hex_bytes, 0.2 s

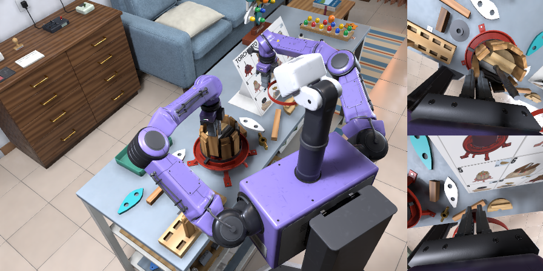R 173 1025 1242, 0 100 0, 58 0 82, 11. L -59 965 918, 0 100 0, 32 0 95, 10. Base. Camera 1206, -7 73 68, 100 10 0

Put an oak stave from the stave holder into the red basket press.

800800800800800800FFF80580C889800800800FFF800800800
